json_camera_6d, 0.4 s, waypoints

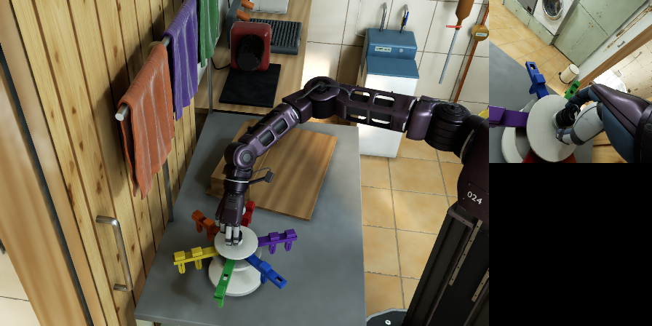R -23 179 1233, -2 76 66, -23 64 -74, 37, tips 13 14 105, 20 64 105, 6 65 106, -8 34 55, -18 33 49. Base. Camera 1093, 2 -76 -65
{"arm": {"position": [-0.023, 0.179, 1.233], "rotation": [0.974, 0.160, -0.159, -0.225, 0.636, -0.738], "gripper": 0.037, "thumb": [0.013, 0.014, 0.105], "index": [0.020, 0.064, 0.105], "middle": [0.006, 0.065, 0.106], "ring": [-0.008, 0.034, 0.055], "little": [-0.018, 0.033, 0.049]}, "base": [0.000, 0.000, 0.000]}

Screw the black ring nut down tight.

{"arm": {"position": [-0.023, 0.181, 1.231], "rotation": [0.945, -0.200, 0.259, 0.327, 0.618, -0.715], "gripper": 0.011, "thumb": [0.013, 0.022, 0.105], "index": [0.020, 0.055, 0.105], "middle": [0.006, 0.054, 0.106], "ring": [-0.008, 0.034, 0.055], "little": [-0.018, 0.033, 0.049]}, "base": [0.000, 0.000, 0.000]}
